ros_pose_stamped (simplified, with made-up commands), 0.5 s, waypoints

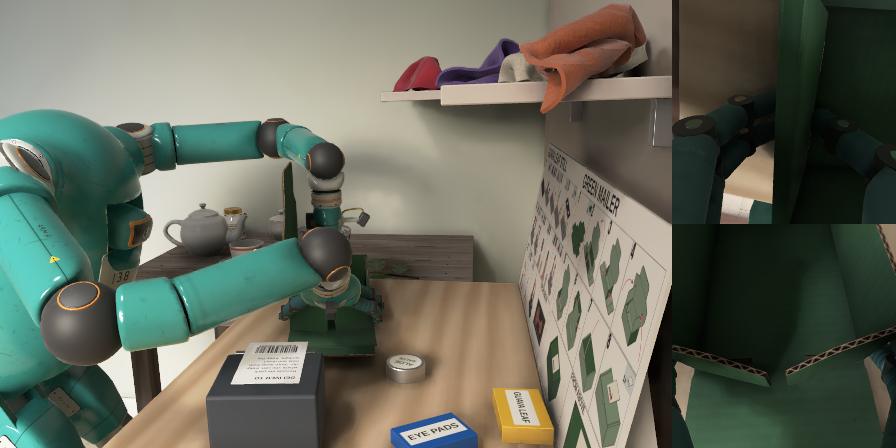R 540 -135 841, -1 77 -64, 100 3 2, 126, tips 0 -84 140, 12 76 145, -12 71 145. L 521 71 841, 0 4 -100, 4 -100 -4, 21, tips 0 28 146, 12 -11 147, -12 -11 147. Base. Camera 595 -1070 1192, -5 98 -21, 100 4 -4
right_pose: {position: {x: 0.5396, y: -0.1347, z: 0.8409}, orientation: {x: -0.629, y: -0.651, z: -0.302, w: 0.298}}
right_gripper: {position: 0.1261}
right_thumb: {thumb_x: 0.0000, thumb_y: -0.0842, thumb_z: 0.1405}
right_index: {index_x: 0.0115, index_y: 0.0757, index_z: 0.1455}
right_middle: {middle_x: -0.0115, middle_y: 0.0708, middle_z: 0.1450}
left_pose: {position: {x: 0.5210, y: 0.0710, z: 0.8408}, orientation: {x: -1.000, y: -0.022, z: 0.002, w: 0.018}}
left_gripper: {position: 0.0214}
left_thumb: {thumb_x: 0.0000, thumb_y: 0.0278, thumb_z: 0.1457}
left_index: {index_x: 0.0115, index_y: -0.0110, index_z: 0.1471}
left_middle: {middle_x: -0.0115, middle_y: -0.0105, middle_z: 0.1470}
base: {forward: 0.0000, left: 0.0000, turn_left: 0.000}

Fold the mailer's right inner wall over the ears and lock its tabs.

right_pose: {position: {x: 0.5396, y: -0.1345, z: 0.8402}, orientation: {x: -0.629, y: -0.651, z: -0.303, w: 0.298}}
right_thumb: {thumb_x: 0.0000, thumb_y: -0.0766, thumb_z: 0.1445}
right_index: {index_x: 0.0115, index_y: 0.0745, index_z: 0.1459}
right_middle: {middle_x: -0.0115, middle_y: 0.0617, middle_z: 0.1471}
left_pose: {position: {x: 0.5210, y: 0.0730, z: 0.8441}, orientation: {x: -0.999, y: -0.022, z: 0.000, w: -0.048}}
left_gripper: {position: 0.0000}
left_thumb: {thumb_x: 0.0000, thumb_y: -0.0070, thumb_z: 0.1313}
left_index: {index_x: 0.0115, index_y: 0.0179, index_z: 0.1326}
left_middle: {middle_x: -0.0115, middle_y: 0.0167, middle_z: 0.1326}
base: {forward: 0.0001, left: -0.0002, turn_left: 0.000}
